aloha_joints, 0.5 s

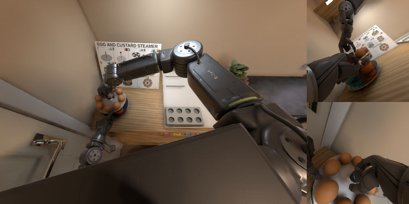R joints 84 5 -106 81 74 -39 21, 494 148 134, 0 -3 -100, 43 90 -2, 38, tips 12 14 104, 20 64 105, 5 64 105, -9 34 55, -18 33 49. L joints -37 12 -2 126 47 -16 -30, 370 159 67, 56 -30 -77, -78 11 -61, 0, tips 28 -65 79, 24 -92 102, 4 -33 53, -8 -32 50, -19 -32 46. Torso joints 797. Base. Head -15 60. Camera 116 -17 630, 48 -13 -87, -26 -97 0
[-0.653, 0.207, -0.032, 2.202, 0.821, -0.271, -0.518, 0.00, 0.028, -0.065, 0.079, 0.024, -0.092, 0.102, 0.004, -0.033, 0.053, -0.008, -0.032, 0.050, -0.019, -0.032, 0.046, 1.475, 0.079, -1.846, 1.418, 1.287, -0.682, 0.363, 0.47, 0.012, 0.014, 0.104, 0.020, 0.064, 0.105, 0.005, 0.064, 0.105, -0.009, 0.034, 0.055, -0.018, 0.033, 0.049, 0.797, 0.000, 0.000, 0.000, -0.260, 1.047]

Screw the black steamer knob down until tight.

[-0.651, 0.201, -0.029, 2.200, 0.815, -0.283, -0.517, 0.00, 0.028, -0.065, 0.080, 0.023, -0.084, 0.105, 0.004, -0.033, 0.053, -0.008, -0.032, 0.050, -0.019, -0.032, 0.045, 1.315, -0.123, -1.548, 0.810, 1.960, -1.210, -1.294, 0.47, 0.012, 0.013, 0.104, 0.020, 0.065, 0.105, 0.005, 0.065, 0.105, -0.009, 0.034, 0.055, -0.018, 0.032, 0.050, 0.797, 0.000, 0.000, 0.000, -0.260, 1.047]
